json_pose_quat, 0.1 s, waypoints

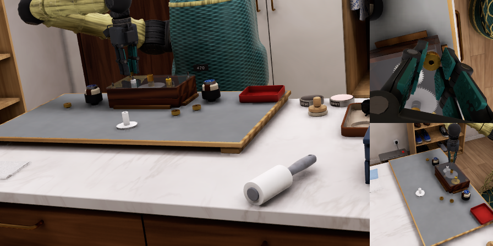R 617 -139 128, 0 0 -100, -78 62 0, 22. Camera 2530 616 540, -91 -28 -29, -25 96 -13
{"arm": {"position": [0.617, -0.139, 0.128], "rotation": [0.002, -0.433, 0.901, -0.001], "gripper": 0.022}}

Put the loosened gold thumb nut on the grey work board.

{"arm": {"position": [0.617, -0.139, 0.130], "rotation": [0.002, -0.448, 0.894, 0.000], "gripper": 0.011}}
